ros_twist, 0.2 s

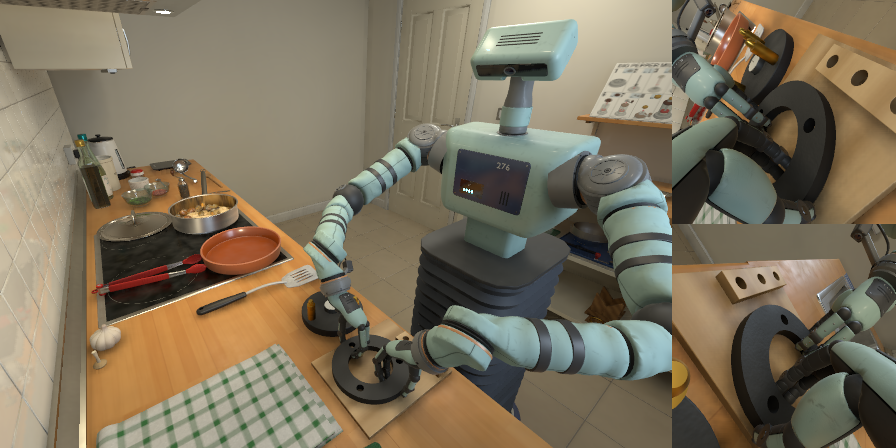R 540 26 922, 17 2 -98, -11 99 0, 29, tips 13 19 105, 18 60 106, 3 61 105. L 527 144 922, 17 2 -99, -11 99 0, 29, tips 12 -19 105, 18 -60 105, 3 -61 106. Base. Camera 839 404 1437, -52 -74 -44, -82 58 -1

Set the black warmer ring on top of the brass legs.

right_twist: {linear: {x: 0.000, y: 0.000, z: 0.000}, angular: {x: 0.00, y: 0.00, z: 0.00}}
right_gripper: {position: 0.012}
right_thumb: {thumb_x: 0.013, thumb_y: 0.106, thumb_z: -0.042}
right_index: {index_x: -0.005, index_y: -0.071, index_z: -0.025}
right_middle: {middle_x: 0.000, middle_y: -0.040, middle_z: -0.011}
left_twist: {linear: {x: 0.000, y: 0.000, z: 0.000}, angular: {x: 0.00, y: 0.00, z: 0.00}}
left_gripper: {position: 0.011}
left_thumb: {thumb_x: 0.013, thumb_y: -0.107, thumb_z: -0.045}
left_index: {index_x: -0.002, index_y: 0.077, index_z: -0.024}
left_middle: {middle_x: 0.003, middle_y: 0.046, middle_z: -0.017}
cmd_vel: {linear: {x: 0.000, y: 0.000}, angular: {z: 0.00}}
